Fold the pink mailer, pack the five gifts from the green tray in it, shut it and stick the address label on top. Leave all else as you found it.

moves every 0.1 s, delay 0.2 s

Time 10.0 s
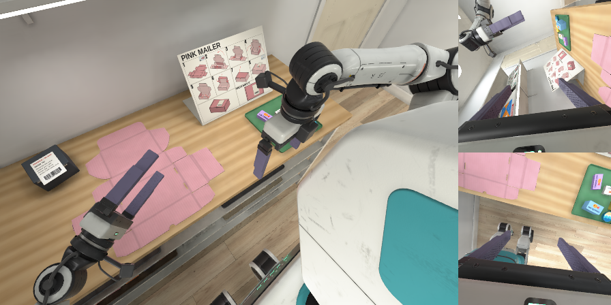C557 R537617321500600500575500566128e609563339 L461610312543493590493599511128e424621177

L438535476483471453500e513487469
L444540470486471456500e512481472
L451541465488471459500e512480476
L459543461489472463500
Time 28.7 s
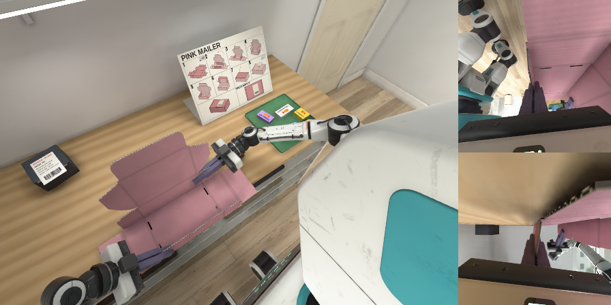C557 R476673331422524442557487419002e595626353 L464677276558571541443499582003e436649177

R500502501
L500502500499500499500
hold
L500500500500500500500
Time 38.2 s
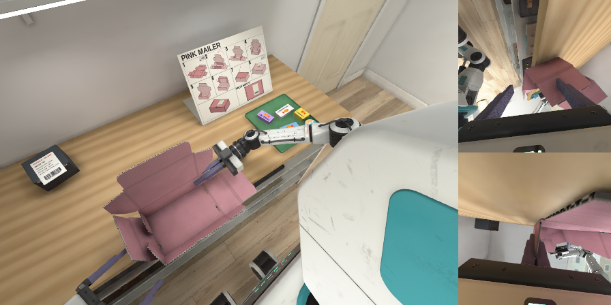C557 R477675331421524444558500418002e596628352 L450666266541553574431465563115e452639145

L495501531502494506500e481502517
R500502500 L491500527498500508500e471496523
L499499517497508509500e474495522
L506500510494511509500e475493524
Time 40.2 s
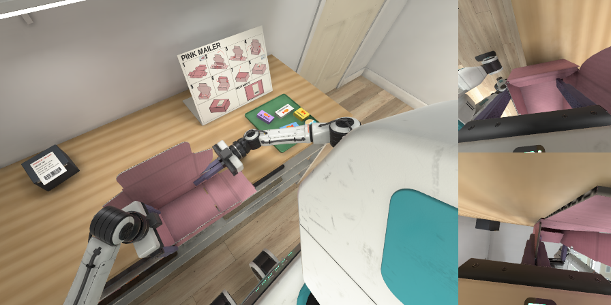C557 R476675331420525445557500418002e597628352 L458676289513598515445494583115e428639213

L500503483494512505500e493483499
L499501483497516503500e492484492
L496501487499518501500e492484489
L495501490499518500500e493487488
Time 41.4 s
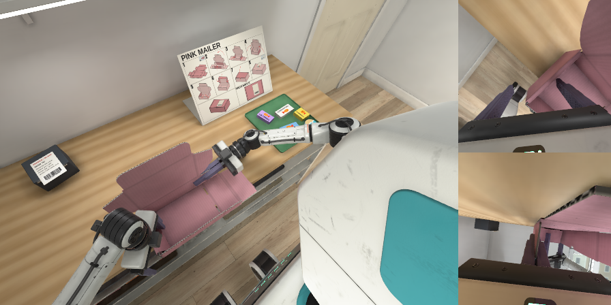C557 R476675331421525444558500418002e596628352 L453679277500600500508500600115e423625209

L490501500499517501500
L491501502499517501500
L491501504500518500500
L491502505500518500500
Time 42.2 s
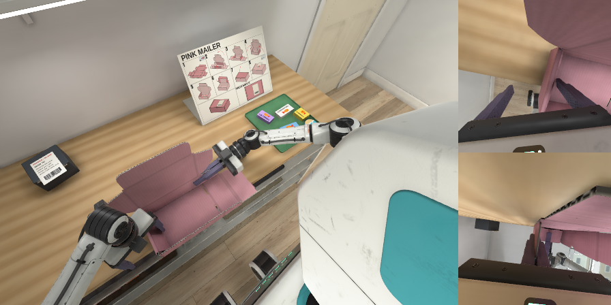C557 R476675331421525444557500418002e597628352 L445679279501600500559499581115e422624208

L491502507500517501500e499494503
L494501505500513501500e499495502
hold
L499500500
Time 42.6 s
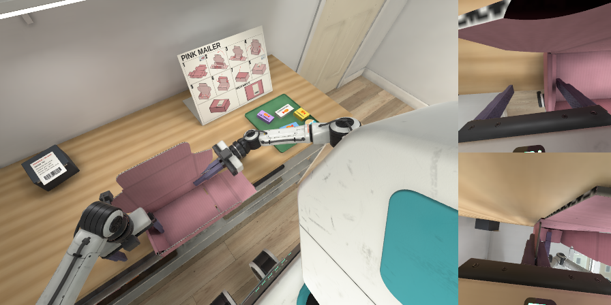C557 R476675331421525444557500418002e597628352 L441680282501600500579499562115e422623209

hold
L500500500500500500460
L509501506500500500460
L522502515500500501460
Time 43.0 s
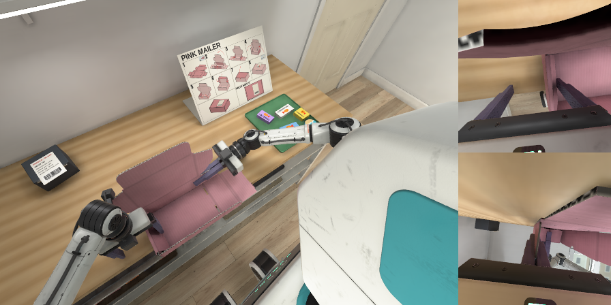C557 R476675331421524444557500418002e597628352 L440680282501600500582499557115e422622210

L523502515
L512501508500500500500
L501500501500499499460
L498500499500500499460
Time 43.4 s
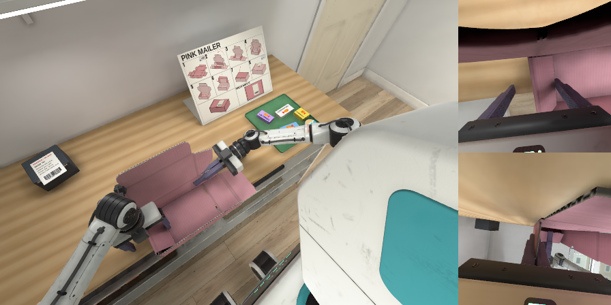C557 R476675331421524444557500418002e597628352 L447681287500600500582500557096e423624216

L499500500500500500460
L499500500500500500463
hold
hold
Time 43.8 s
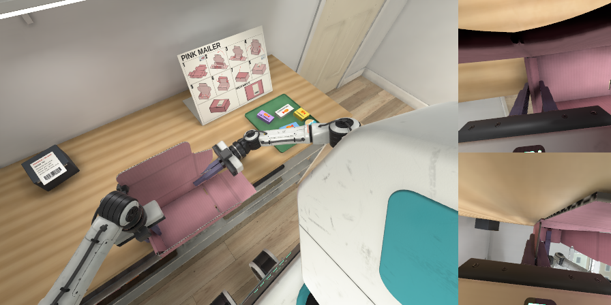C557 R476675331420524444557500418002e597628352 L448681287501600500582499557017e424624217

hold
hold
L501499501501500500508
L501500501
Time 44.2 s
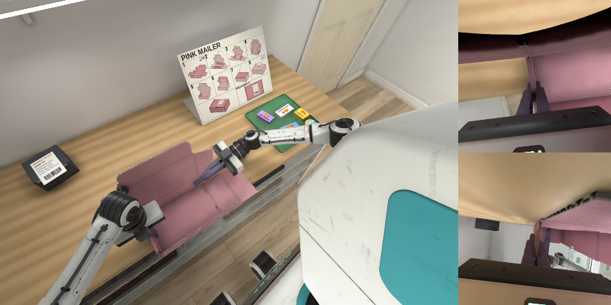C557 R476675331421524444557500418002e597628352 L447681287500600499582500557008e424624217

L500503501
L500507501
L500509501
L500511501
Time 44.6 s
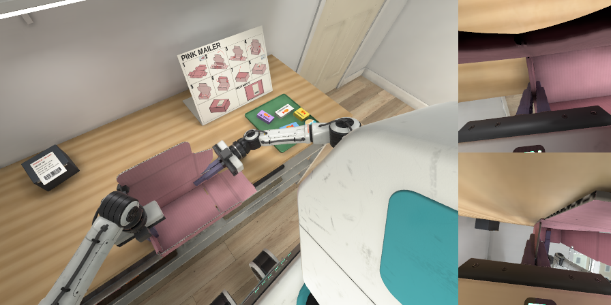C557 R476675331421525444557500418002e597628352 L448681287500600500582500557009e424624217

L501510500500499499508
L501508500
hold
hold
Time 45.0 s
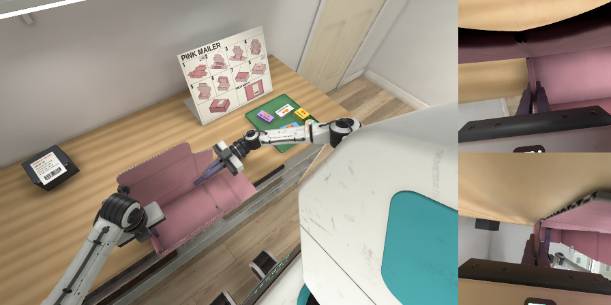C557 R477675331421524444557500418002e597628352 L447683287500600501582500557009e424625216

R500502500500499500540 L501506499499500499490
R500502500500499500540
R500502500500500500540
R500500500500500500540
R500499500500500500520
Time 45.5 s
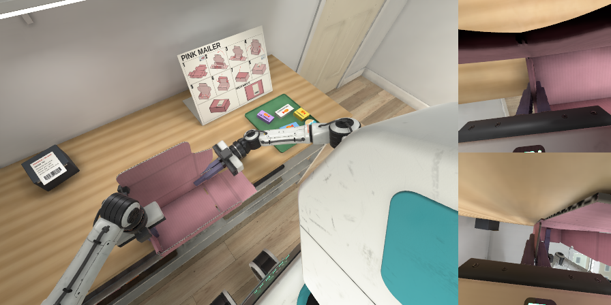C557 R477676331421524444558500418013e596628352 L447683288500600501582500557009e424625216

hold
R501500501501500499500
R510500503504499493500
R520500505508499488500
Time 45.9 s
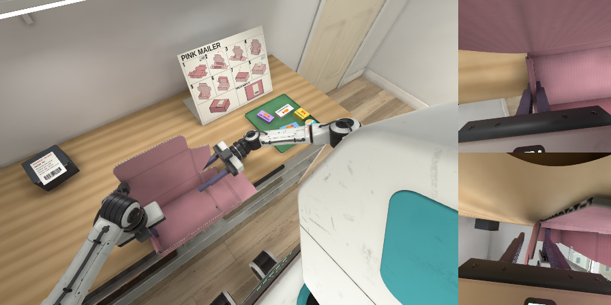C557 R477676331421524444558500418055e597628352 L447683288500600500582500557009e424625216

R525500507510500485500
R527501507510500485500
R527501508510500485500
R526501506509500485500
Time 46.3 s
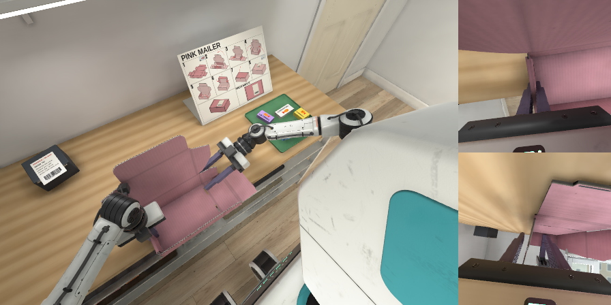C557 R483676332425538446558500419055e601618354 L447683288500600500582500557009e424625216

R523500496507500489500e509471498 Le500501499
R520500484504500493500
R511500473
R500501467500501499500
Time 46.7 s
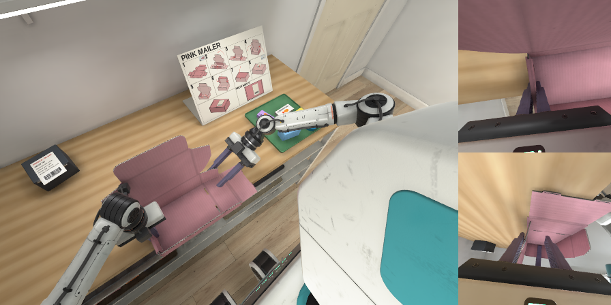C557 R495676334435562455557501418055e607604354 L447683288500600500582500557009e424625216

R486501468500503499500
R476500474500505499500
R468500484500506500500 L500505499500499500500
R466499493500506501500
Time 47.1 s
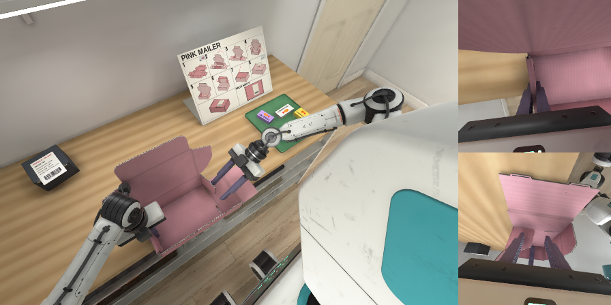C557 R496676322436564458555500416055e606599353 L448683288500600500582500557009e424624217

R475493506
R490485515500499500500
R509475521500495500500
R524469521500492500500e534501495
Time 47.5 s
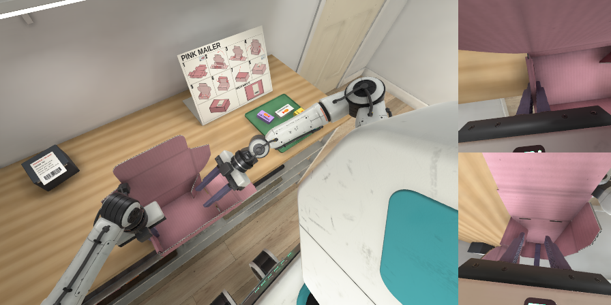C557 R483675318433564463548500412054e593594355 L448683288500600501582499558009e424624217

R537474514500493500500e541499491
R544486505500495500500e546502488
R549498497499497500500e548511485
R550507491e549519481
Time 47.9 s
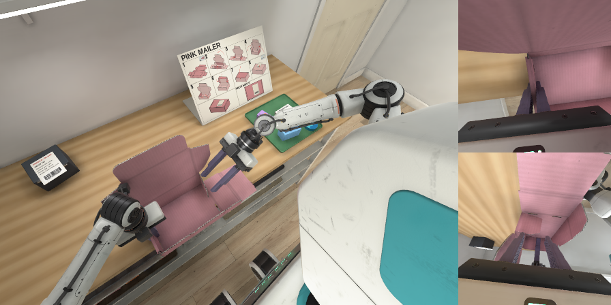C557 R492663326436565458556500417055e606594353 L448683288500600501582500558009e424625217

R543513487
R530518485
R507522485e506511498
R487524487
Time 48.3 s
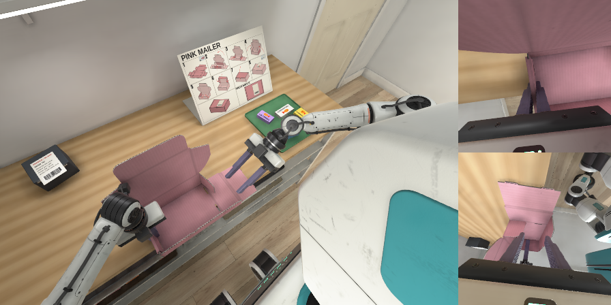C557 R511664325437564456557500418055e627600345 L448683288500600501582500558009e424625217

R477520495
R475517504
R467518507501500500500
R462519506502499499500
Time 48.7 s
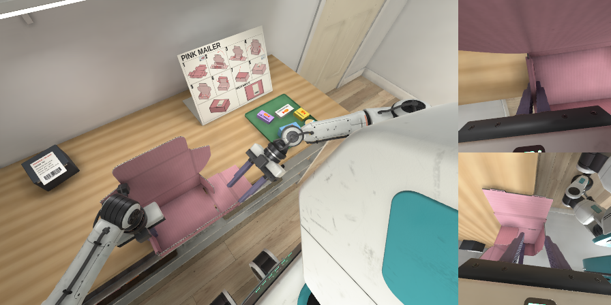C557 R512671320438564455558499419055e624603347 L446683288497600503582501557009e423624215

R460520495502498499500
R462515487502497500500
R469505480502495500500
R478499474502495500500
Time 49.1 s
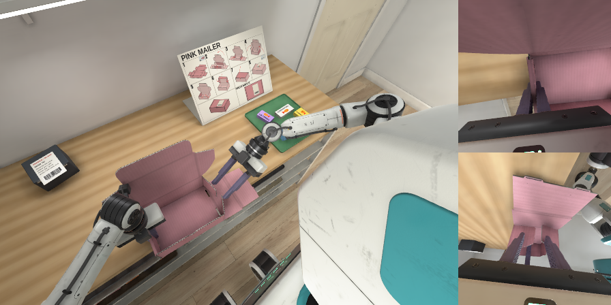C557 R499673323439563452561499421054e608605353 L447683287499600501584501555009e424624216

R491495474501497500500
R504489480e500484499
R518478496500504500500e523480495
R528470512501507500500e544482490
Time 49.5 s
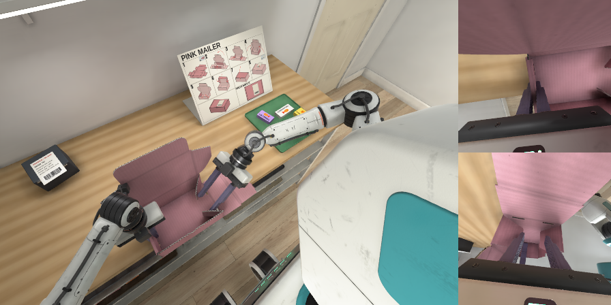C557 R488675312443564449567499425055e596604355 L447683287500600500582500557009e424625217

R536474519501506501500e553491485
R541486518501503501500
R544502516503500502500
R547515514504496503500
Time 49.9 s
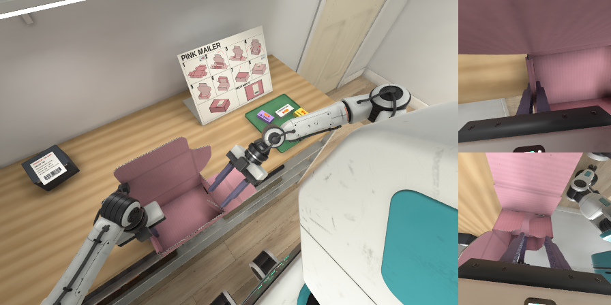C557 R500664314439564454560501420055e612597352 L447683288500600500582500557009e424624217

R549520512504495503500
R549521512505494502500
R549521512505494502500
R549521513505495503500
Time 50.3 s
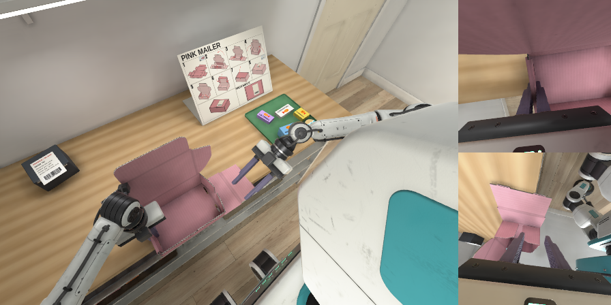C557 R519668321436564456562509422055e634604341 L447683288500600500582500557009e424624217

R549521513505495503500
R546520512504495502500
R529512507502496501500
R510505502
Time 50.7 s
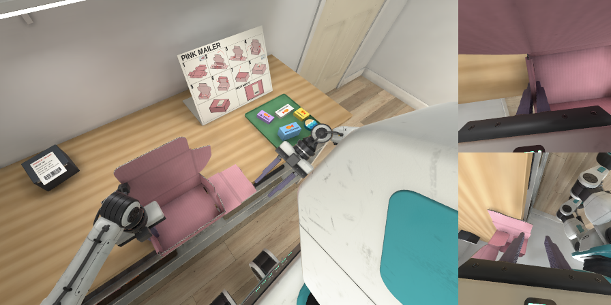C557 R540676327436564457567518428055e649610327 L447683288500600500582500557009e424625217

R501502501
hold
hold
hold
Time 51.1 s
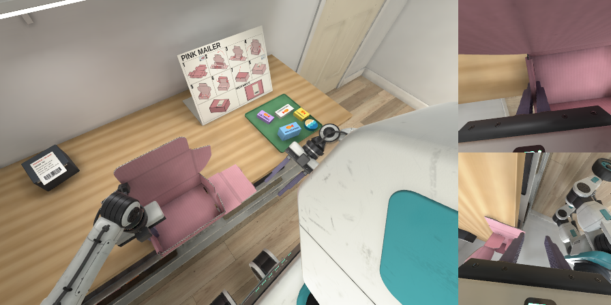C557 R548680329437564456569520431055e651611324 L447683288500600500582500557009e424624217

R495521498
R489540494
R482534488502499500500
R477516485504498501500
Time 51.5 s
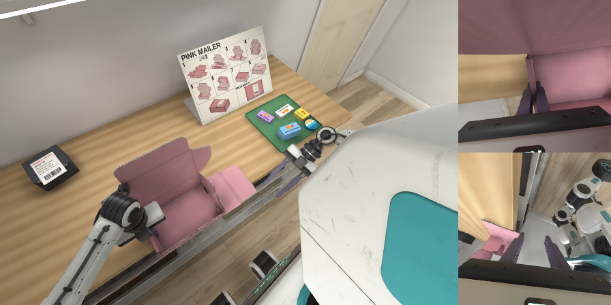C557 R547683328437564456569520431055e650610326 L447683288500600500582500557009e424625217

R479498487505495503500
R485484492507493505500
R489474497509491506500
R491470502510490506500
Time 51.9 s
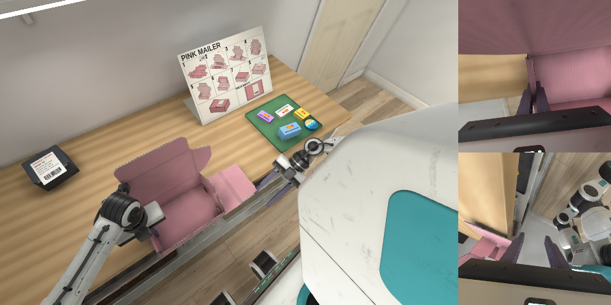C557 R538690322438564456572526436055e642609334 L447683288500600500582500557009e424624217

R486470506510491504500
R480471507510491503500 L501505499500500500500
R476474507509491502500
R473478506509492502500
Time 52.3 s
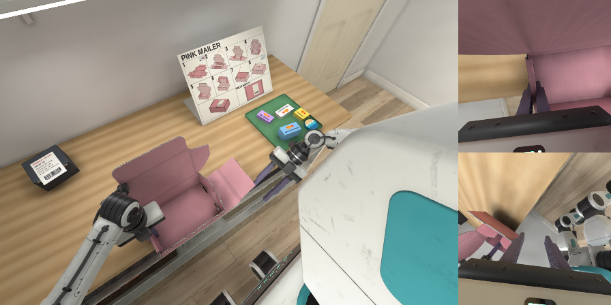C557 R532678323439566457578540452054e643608334 L447683288500600500581499558009e424625217

R471480504510492502500
R470482503510492501500
R468484502511491500500e468489521
R468487501511491499500e462490521
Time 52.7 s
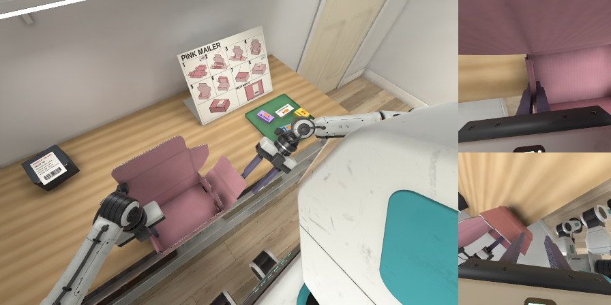C557 R522669325442570459581548467054e634605341 L447683288501600500581500559009e424625217

R468491497512491497500e460485519
R470493494512490497500
R474494493512489498500
R478495493512488499500
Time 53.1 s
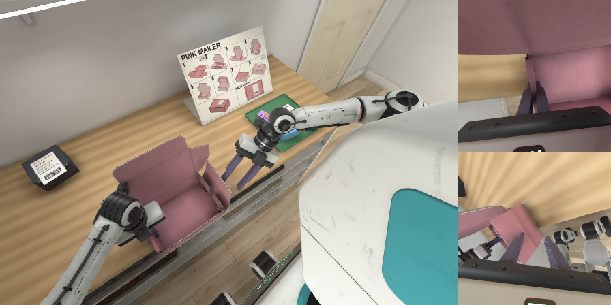C557 R507663324450579464586550490054e617599350 L447683288500600500581500558009e424624217

R482498493511488499500
R484501495511488498500
R485505495511487497500
R487508495511487496500
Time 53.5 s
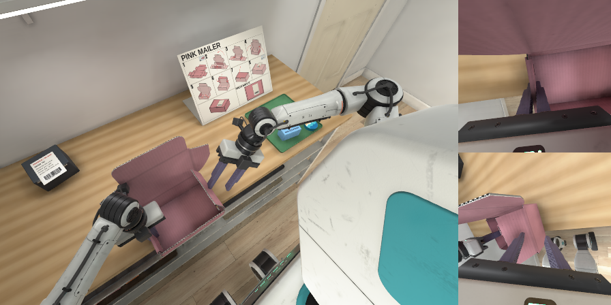C557 R499661321458585470587548512054e601593354 L447683288501600500581499558009e424625217

R489510496510488495500
R491510497510488493500
R494510498510488492500
R497510498510489491500
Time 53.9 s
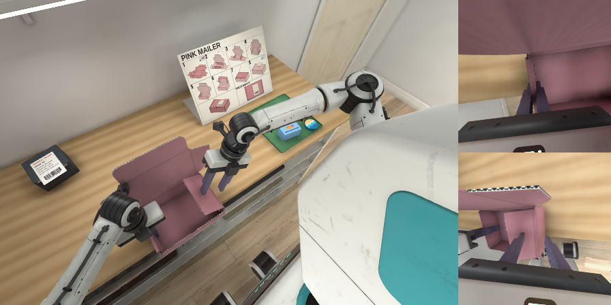C557 R493664319470593479585536538054e586589354 L447683288500600500582500558009e424625217

R499513499510491489500
R501516500509493488500e464491490
R505521502509496487500
R508526504509499487500
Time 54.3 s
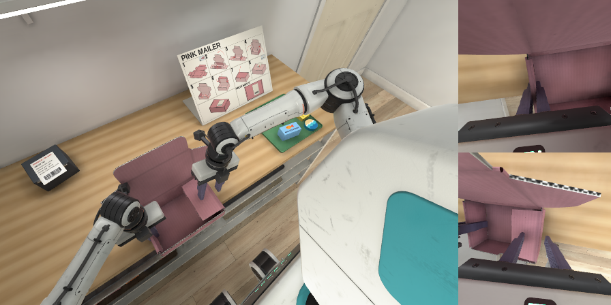C557 R491668319486598490582517555054e571585351 L447683288500600500582500558009e424625217

R507528504505500491500
R505525503
R504515502
R502506500
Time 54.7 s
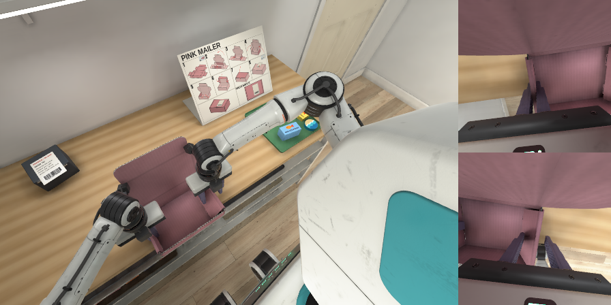C557 R493678320500600500581500558055e559585347 L447683288500600500582500558009e424624217

hold
hold
R501501501500500500460
R501501501500500500460
R501501501500500499460
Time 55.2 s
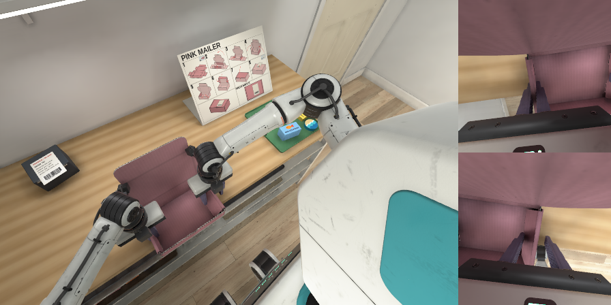C557 R493680320500600500581500558055e559586347 L447683288500600500582500558009e424624217

R500500501500500499460
R503501503501501499479
hold
hold
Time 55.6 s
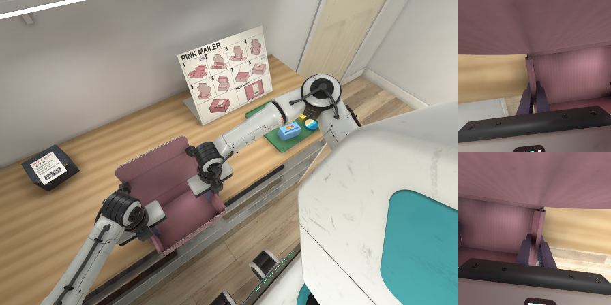C557 R493680320500600500581501558017e559587347 L448683288500600500582500558009e424625217

hold
R499501500
hold
hold
hold
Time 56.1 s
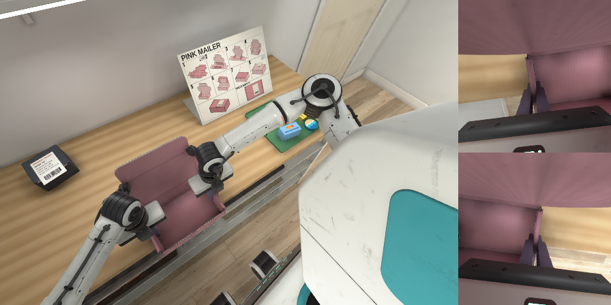C557 R494680320500600500582500558008e559586347 L448683288500600500582500558009e424625217

hold
hold
R499501500500500500500
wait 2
R499501500500500500508
hold
R499504500
R499508500
R499511500
R500513500500500500508
hold
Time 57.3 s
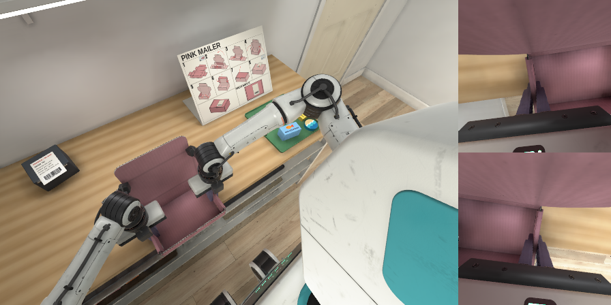C557 R494681320500600500581500558009e559587347 L448683288501600500582500558009e424625217

R500507499
hold
hold
R500500500
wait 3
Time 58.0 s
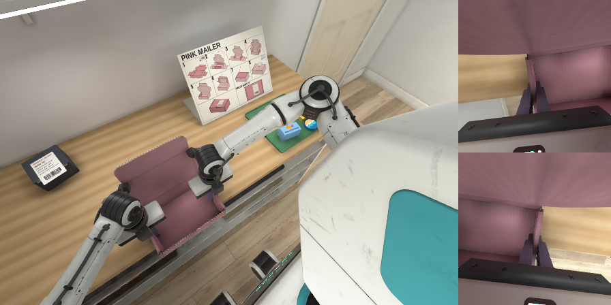C557 R494683320500600500581500558009e558588347 L448683288501600500582500558009e424625217

R499501500500500500515
hold
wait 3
R500500500
hold
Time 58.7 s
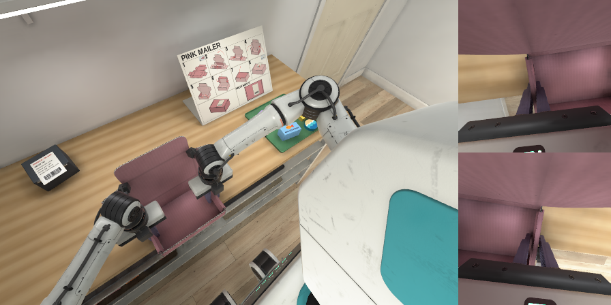C557 R493683320499600501581500558024e558588347 L448683288501600500582500558009e424625217

hold
R500498500
R500492500
R500489500499500499500
R500493500
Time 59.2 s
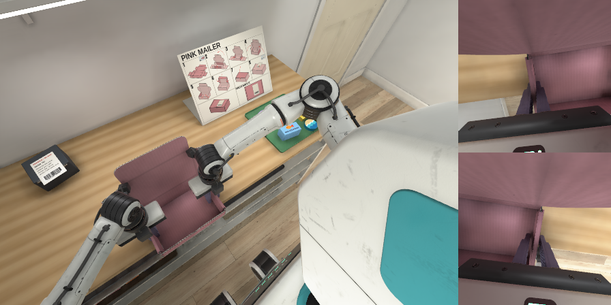C557 R494682320499600501581500558024e558588347 L448683288501600500582499558009e424625217

R500498500
hold
hold
R499500500500501500476
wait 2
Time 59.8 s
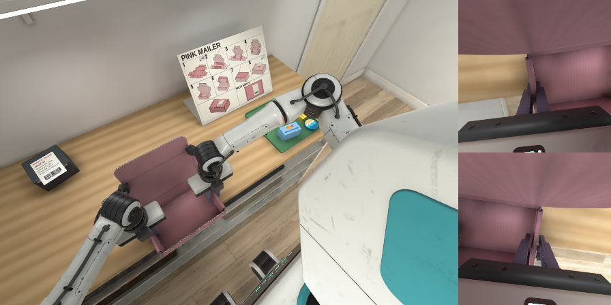C557 R494680320500600500581500558024e559586347 L448683288501600500582499558009e424625217

hold
hold
hold
hold
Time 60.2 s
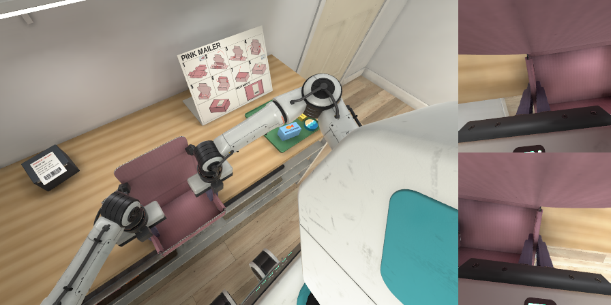C557 R494679320500600500582500557009e559586347 L448683288501600500582499558009e424625217

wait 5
L499505499
hold
hold
R500501500501500500508
hold
R500503501
R499506501500500500500
R499509501
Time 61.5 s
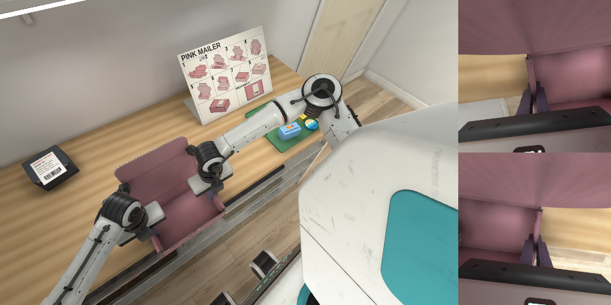C557 R494680320500600500582500558009e559586347 L448683288500600500582500557009e424625217

R500511501500500500508
R500513500 L499505499
R500512499
R501510499
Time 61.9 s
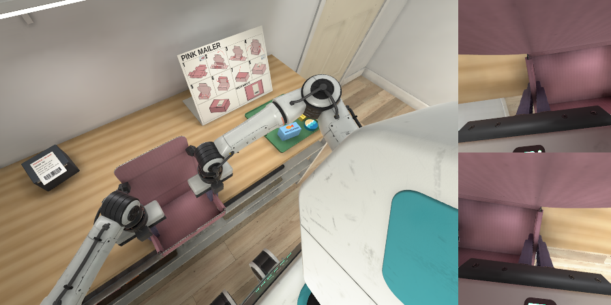C557 R494681320500600500582500558009e559587347 L448683288501600499582500557009e424625217

hold
hold
hold
L500501500500500500500
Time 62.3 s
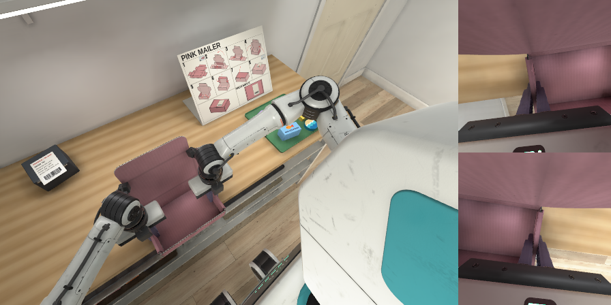C557 R493683320499600500582500558009e558588347 L448683288501600499582500558009e424625217

hold
hold
hold
L499500500500500500516
